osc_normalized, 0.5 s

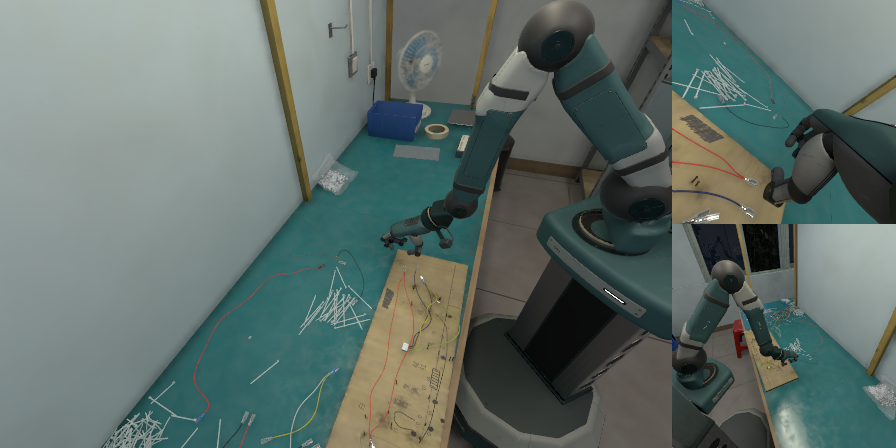R 399 -269 79, 8 -3 -100, 73 -68 8, 22, tips 17 21 107, 16 73 108, 6 43 74. Camera 731 270 775, -20 -71 -68, -94 34 -8

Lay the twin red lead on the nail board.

[0.254, -0.236, 0.305, -0.319, -0.362, -0.005, 0.45, 0.000, 0.000, 0.000, 0.000, 0.000, 0.000, 0.000, 0.000, 0.000]
